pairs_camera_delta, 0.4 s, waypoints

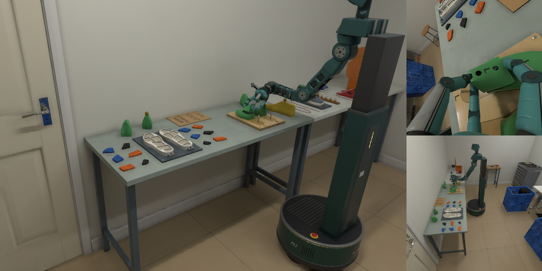R 317 -178 2045, -59 78 -23, 16 39 91, 38, tips 0 -7 153, 60 35 153, -5 3 152. Base. Camera 776, 3 -91 -42

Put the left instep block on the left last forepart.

position x=+0 y=+10 z=+4 grip=-16 thumb thumb_x=+0 thumb_y=+11 thumb_z=-6 index index_x=-14 index_y=-8 index_z=+1 middle middle_x=+14 middle_y=-8 middle_z=-9 | base forward=+0 left=+0 turn_left=+0.0
